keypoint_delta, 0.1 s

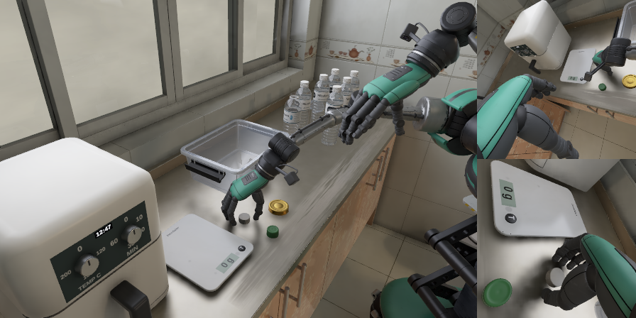R 21 589 705, 0 100 1, -96 0 -26, 48, tips 15 15 124, 21 78 126, 4 78 125, -12 79 122, -27 81 110. L 263 277 592, 0 100 0, 99 0 16, 96, tips 15 12 123, 21 -106 124, 4 -106 125, -13 -107 122, -28 -104 102. Camera 604, 0 50 87, 100 -1 0

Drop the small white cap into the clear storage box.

R500501501488499496513499503t500509500i500490500m500491500r500491500l500493500 L500500500
